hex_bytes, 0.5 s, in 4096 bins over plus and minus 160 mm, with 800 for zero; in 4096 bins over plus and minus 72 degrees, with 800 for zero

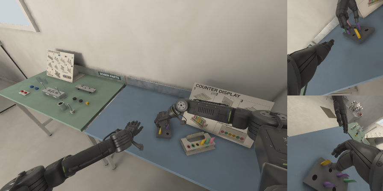R 109 581 398, 0 100 -1, -100 0 10, 24, tips 12 21 104, 20 57 105, 6 58 105, -8 34 55, -18 33 50. L -51 578 322, 2 100 9, -22 9 -97, 25, tips 46 -87 62, 23 -121 81, 4 -129 86, -15 -122 82, -33 -103 71. Base. Camera 691, 0 65 76, 100 0 0

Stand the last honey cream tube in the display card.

7FE8048347FF7FD7FEB8A7FF8228008007E08008007E08008008008008008008008018047FD800800800B15800800800800800800800800800800800800800800800800800800
